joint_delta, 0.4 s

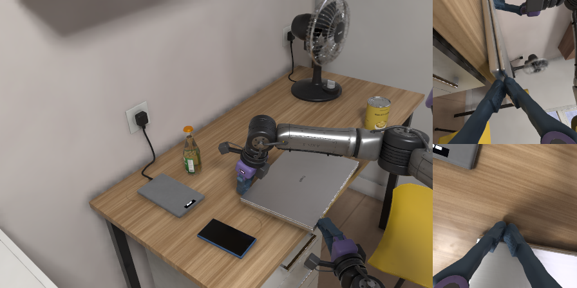R joints 77 36 -73 74 -111 80 30, 655 -262 23, 30 4 -95, 10 -99 -1, 0. L joints 53 -17 -102 79 -38 -66 7, 416 -291 13, 81 -59 0, 1 0 100, 0. Torso joints 11. Camera 80 354 743, 61 -56 -56, -71 -69 -8

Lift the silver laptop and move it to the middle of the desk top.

R500501500502500503503501 L497498500493493504501500
